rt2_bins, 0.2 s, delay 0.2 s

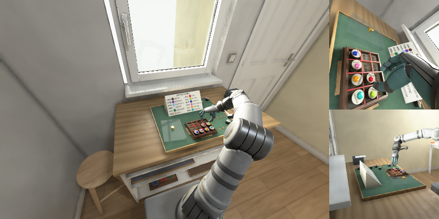R 419 -249 95, 2 2 -100, 69 72 3, 32, tips 13 17 104, 18 61 106, 4 62 105. Base. Camera 22 137 569, 75 -22 -63, -28 -96 0

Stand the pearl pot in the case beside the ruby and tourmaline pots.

0 128 128 128 128 128 128 153 128 128 128 128 128 128 128 128 128 129 95 128
